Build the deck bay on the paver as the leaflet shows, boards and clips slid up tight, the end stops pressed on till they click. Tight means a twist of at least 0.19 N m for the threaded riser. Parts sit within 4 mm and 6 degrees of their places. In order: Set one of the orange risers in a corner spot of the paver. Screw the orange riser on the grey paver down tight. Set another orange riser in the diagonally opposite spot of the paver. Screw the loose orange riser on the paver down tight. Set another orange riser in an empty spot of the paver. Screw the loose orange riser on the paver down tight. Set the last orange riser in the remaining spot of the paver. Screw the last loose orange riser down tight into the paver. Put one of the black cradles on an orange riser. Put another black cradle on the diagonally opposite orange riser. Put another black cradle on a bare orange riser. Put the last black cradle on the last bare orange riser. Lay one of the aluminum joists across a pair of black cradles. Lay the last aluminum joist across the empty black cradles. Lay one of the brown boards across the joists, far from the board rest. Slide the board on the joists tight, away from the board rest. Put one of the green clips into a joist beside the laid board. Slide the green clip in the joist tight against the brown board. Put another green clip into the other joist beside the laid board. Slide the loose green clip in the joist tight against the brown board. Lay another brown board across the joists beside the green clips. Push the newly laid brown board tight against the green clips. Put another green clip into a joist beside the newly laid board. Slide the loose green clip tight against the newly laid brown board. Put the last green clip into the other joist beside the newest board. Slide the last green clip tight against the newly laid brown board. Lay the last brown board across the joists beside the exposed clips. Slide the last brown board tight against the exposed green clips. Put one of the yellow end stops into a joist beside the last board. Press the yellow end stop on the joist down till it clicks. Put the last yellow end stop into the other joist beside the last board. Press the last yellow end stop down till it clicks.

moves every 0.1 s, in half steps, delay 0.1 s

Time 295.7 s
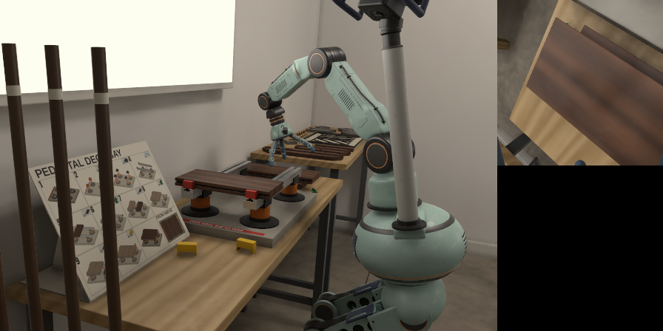C513 R542599709538591485415541533142t500401635i587550635m413550636e561501654

R502532501t500503503i498499501m501500500
R502530501t500504503i499499500m504497502
R502528501t500501500i497498502m504498502
R500526500t500499500i501500500m499500500
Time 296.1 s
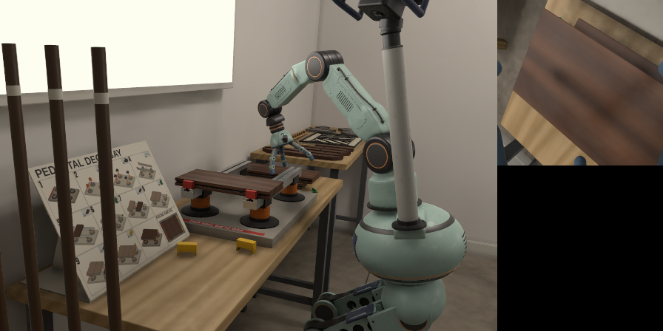C513 R542606709538591485415541533142t500405638i583548637m418547638e560504656

R500518500
R500508500
R500502500m499501499
hold
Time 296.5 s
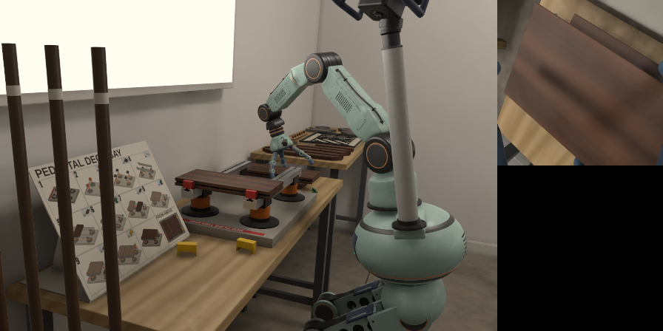C513 R542609709538591485415540533142t500404638i583548638m417548638e559505656

Rt500504502i498499502m503499502
Rt500515508i489494508m512493508
Ri488493508
Rt500511505i488493506m511494506
Rt500506502i499500500m499501499
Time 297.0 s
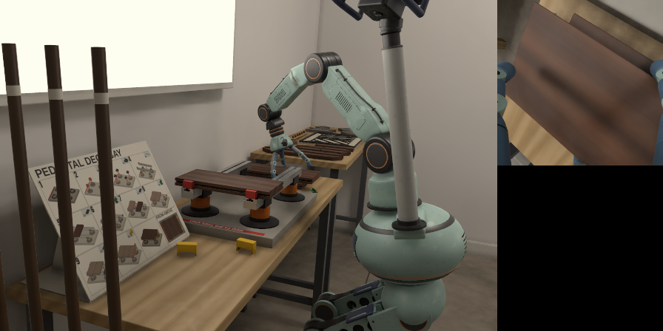C513 R542609709538592486415540533142t500418646i577543643m423543643e559505656

Rt500504501
Rt500503501
Rt500504500
Rt500504500
Rt500504499
Rt500502500
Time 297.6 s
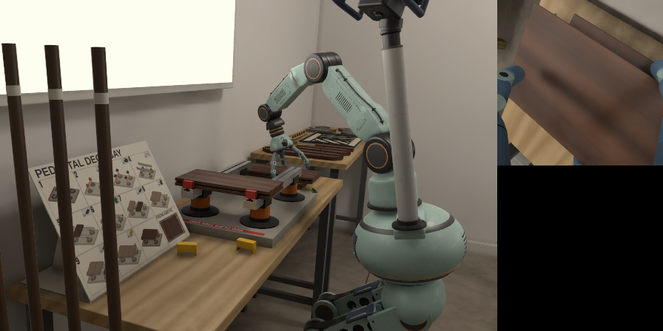C513 R542609709538591485415540533142t500426647i578544642m421545641e559505656

hold
Rt500506500
hold
Rt500506500
Rt500503500
Rt500502500
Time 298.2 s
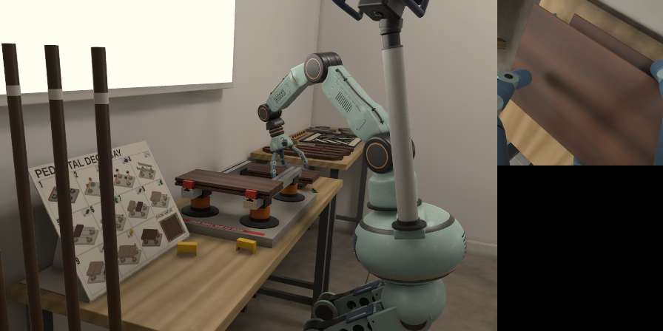C513 R542609709538591485415540533142t500434647i578544642m421545641e559505656

Rt500500501i498500501m502500501
Rt500501502i486493506m514493506
Rt500515503i468482509m531482510
Rt500530501i450472507m549472508
Rt500530499i448473505m551473506
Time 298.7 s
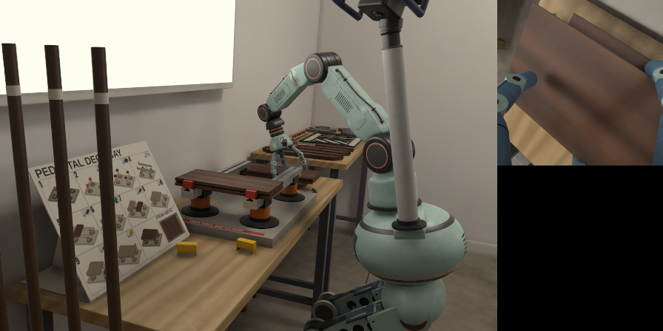C513 R542609709538591485415541533128t500448650i573535645m425535644e559505657

Ri449478503m551479504
Rt500507499i449483503m551483504
Rt500501500
Ri449487502m551486503
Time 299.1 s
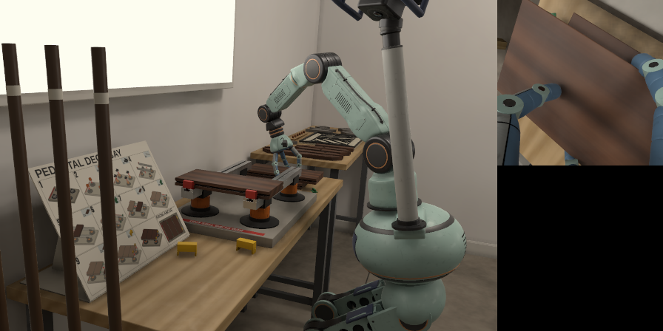C513 R542609709538591485415541533110t500467648i573525646m426526645e559505657

hold
Rt500466500i484505501m518504502
Rt500469499i480504500m522503501
Rt500476497i476504499m525503500
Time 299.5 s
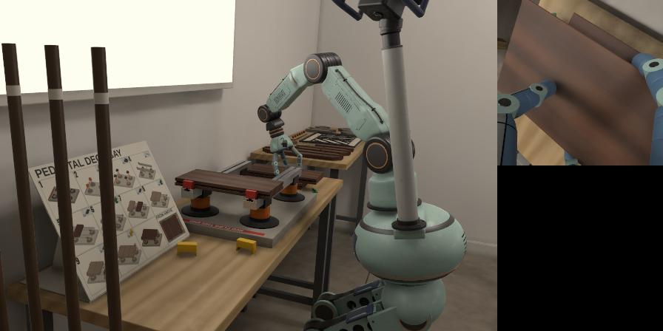C513 R542609709538591485415541533129t500442649i574530644m426530644e559505657

Ri473499501m528499501
Ri470496502m531496502
Ri467494503m534494503
Ri463493503m537493503
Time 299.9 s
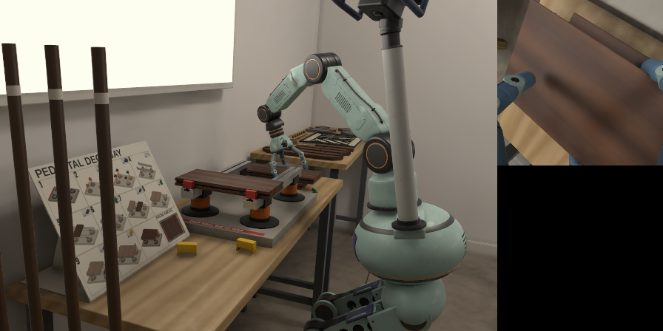C513 R542609709539591485415541533135t500436646i573535641m427534641e559505657

Ri460492503m540493503
Ri457491503m543492503
Ri453491503m546491503
Ri450490503m549491503
Ri447489502m552490502
Ri444488501m555489501
Ri441488500m558489500
Ri439488500m560489500
Rm561489500
Ri438489499m562490499
Ri438490499m562491499
Ri437491498m563492498
Ri437492498m563493498
Ri436492498m564493498
Ri436493498m564494497
Rm565495498
Ri435494497m565495497
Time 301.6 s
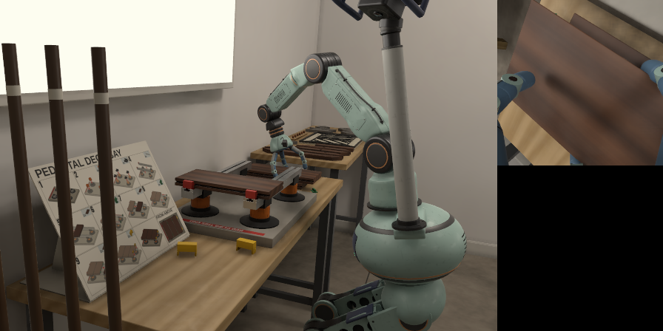C513 R542609709538591485415541533135t500436646i573537642m428536642e559505657

Rm566496497
Ri434494497
Ri434495497m567496497
Rm567497496
Ri433496496
Ri433496496m568497496
Ri432497496
R500488500
R498464499
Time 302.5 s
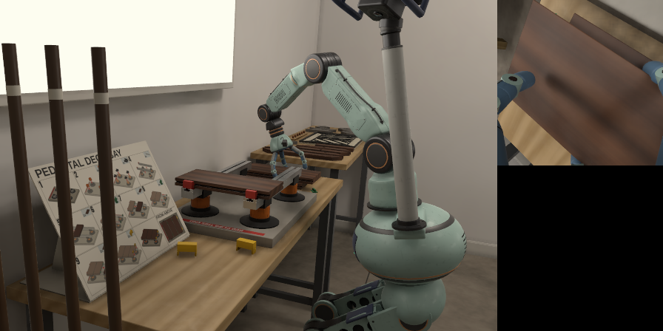C513 R542609709538591485415541533136t500436646i573539642m427537642e559505656

R497436494m568497496
R492408480
R486400463
R475408440
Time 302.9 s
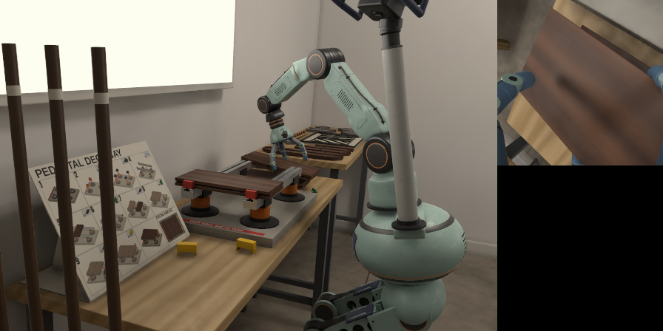C513 R541595706538591485415541533139t500436646i572546641m426539642e562497650

R468426420
R460444404i433488497
R458462396i434488497
R458474392i434487497
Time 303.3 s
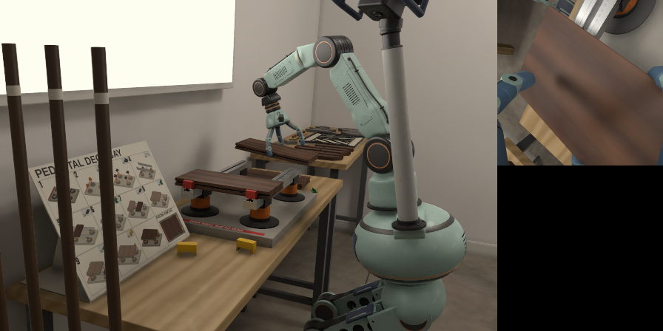C513 R534581688539591486415541533139t500436646i572546641m427539642e565489636

R458482392i434487498
R457484393i434486498
R456484391i435486498
R456482391i435485498
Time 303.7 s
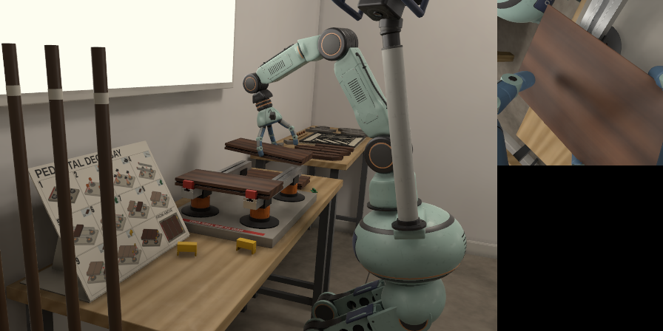C513 R524578664539591486415541533139t500436646i572546641m427539642e566485626

R457484393
R458486396498500504500i436484499
R462490405
R469494425i436483499
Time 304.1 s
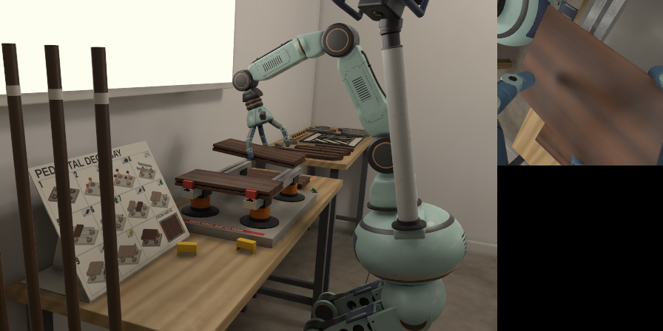C513 R516576640539591486415541532139t500436646i572545641m427539642e565483620

R475498444i436483499
R480502456i436483499
R485510465
R491518479i436484499
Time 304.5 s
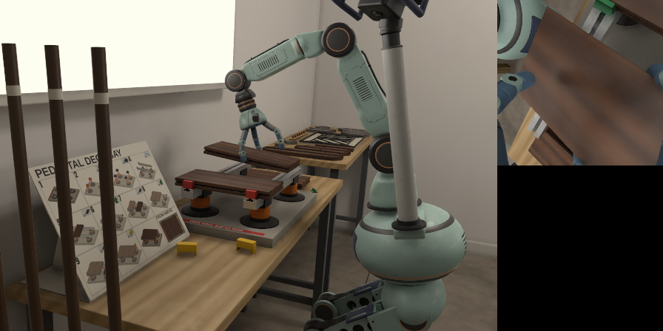C513 R511577628539591486415541532139t500436646i574543641m428542642e563484617

R495520493
hold
R500498500
R500494500501500503500i434487499m566490496
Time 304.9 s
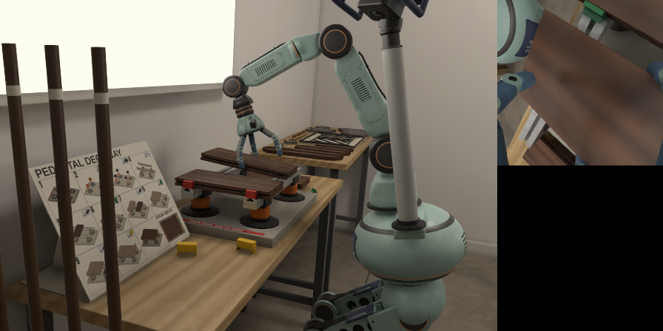C513 R510581626539591485415542532139t500436646i575541641m429545642e562485618

hold
Rm565489497
Ri434488499m565488497
hold
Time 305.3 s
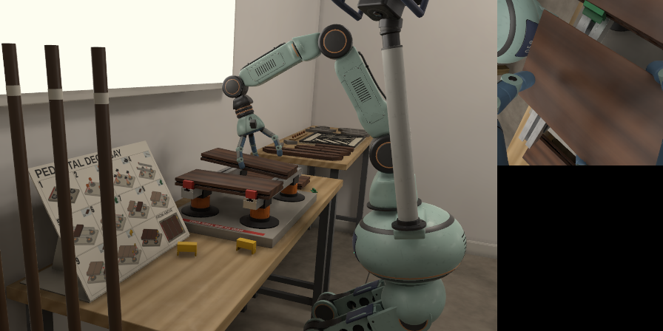C513 R510581626539591485415542532139t500436646i575541641m429545642e562485618

Rm564487497
Ri433489498
Rm564486497
hold
Ri433489498m563486498
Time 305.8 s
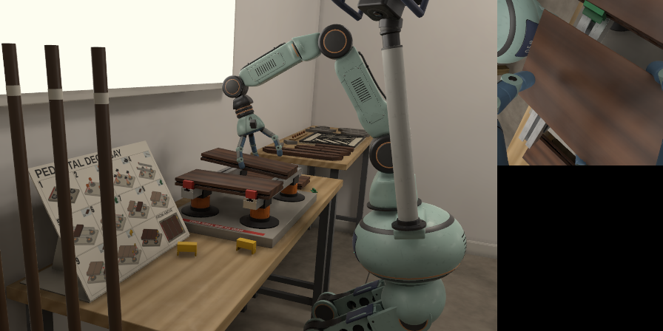C513 R510581626539591485415542532139t500436646i574541641m429544642e562485618

Ri433490498m563485498
hold
Ri433490498m563485498
hold
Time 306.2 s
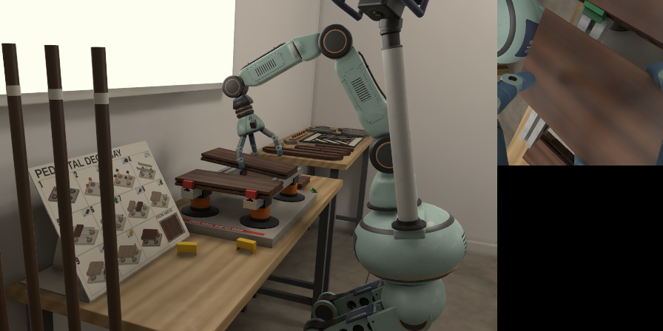C513 R510581626539591485415542532139t500436646i574542641m428542642e562485618

Ri433489498m563486498
hold
hold
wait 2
R500496500502500501500
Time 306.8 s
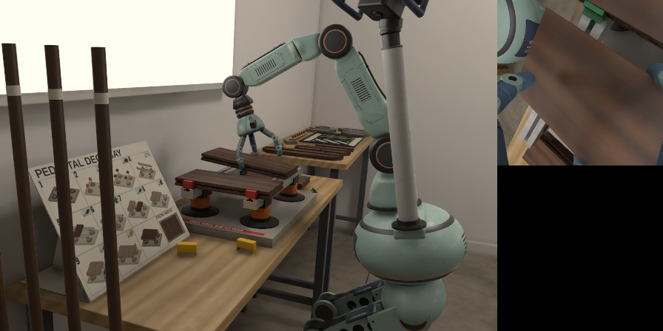C513 R510581626539591485415542532139t500436646i573543641m428542642e562485618

R503508499499502493500i434488498
R504522497499504486500
R501524498499504488500
R501518498501502494500
